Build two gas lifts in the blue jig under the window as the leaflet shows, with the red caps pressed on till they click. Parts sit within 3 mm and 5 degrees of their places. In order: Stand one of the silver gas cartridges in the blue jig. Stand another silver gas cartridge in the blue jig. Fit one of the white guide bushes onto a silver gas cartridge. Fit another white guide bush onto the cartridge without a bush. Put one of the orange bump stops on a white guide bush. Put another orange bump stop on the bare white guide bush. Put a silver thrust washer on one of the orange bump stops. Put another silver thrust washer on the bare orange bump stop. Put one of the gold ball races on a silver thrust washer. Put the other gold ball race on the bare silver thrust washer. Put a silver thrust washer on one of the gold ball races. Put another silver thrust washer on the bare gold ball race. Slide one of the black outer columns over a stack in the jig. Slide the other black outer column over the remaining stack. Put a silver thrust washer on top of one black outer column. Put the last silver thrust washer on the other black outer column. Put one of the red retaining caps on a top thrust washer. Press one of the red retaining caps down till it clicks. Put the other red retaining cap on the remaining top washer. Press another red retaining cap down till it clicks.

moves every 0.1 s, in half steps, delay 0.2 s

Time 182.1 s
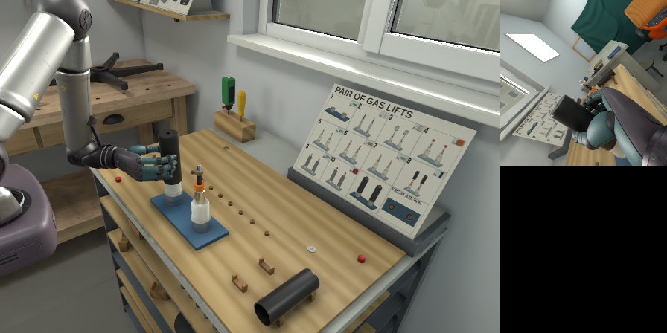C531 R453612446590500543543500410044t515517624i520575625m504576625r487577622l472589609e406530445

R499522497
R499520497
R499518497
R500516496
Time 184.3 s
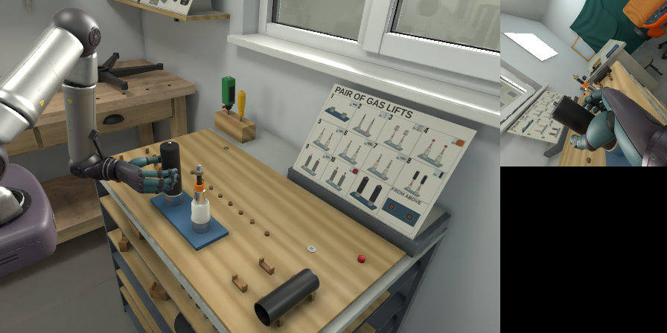C531 R452619446590499543543500410061t515509625i520585626m504584626r487585622l472589609e406537449

R446410447486496522500t500498500i501501500m500502500r500502500l500502500
R472396432481494530500
R509396418478494535500
R547408407475494539500i500501500
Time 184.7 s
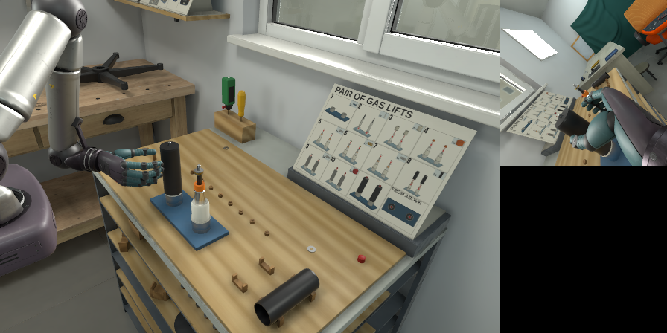C531 R443608439589511544545499411063t515508625i521585626m504586626r487586622l472589609e403521439

R576428399474494541500
R596450397473494542500
R606470397473494542500
R613486401470494543500
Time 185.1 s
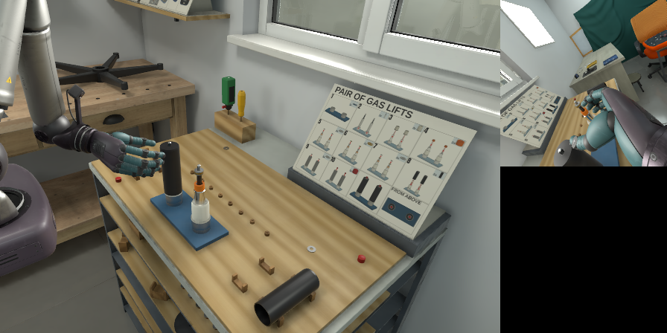C531 R451597427584533544548497412064t515507625i521586626m504586626r487587622l472589609e402502414

R618500404470492543500
R622510409470492543500
R623518410472492544500
R627524412472494544500
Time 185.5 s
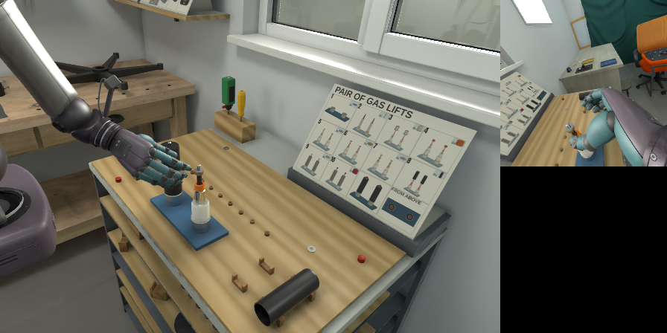C531 R468596411571558540552496414064t515507625i521586626m504586626r487587622l472589609e395491385

R627530415473494542500
R626538417473494542500
R627546419472494541500
R626552421470494543500
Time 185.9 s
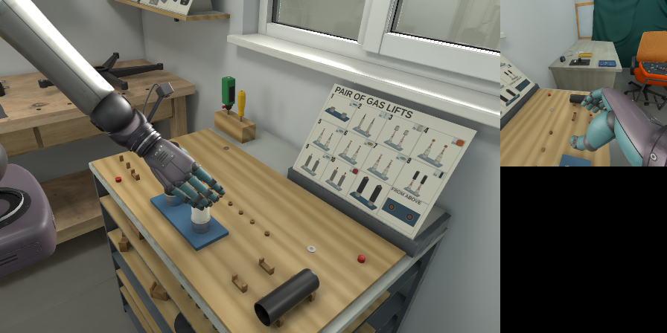C531 R487601398553578532556496417064t515507625i521586626m504586626r487587622l472589609e395491381

R624558425470492543500
R623562426470492543500
R619568428473492542500
R614574432473492542500
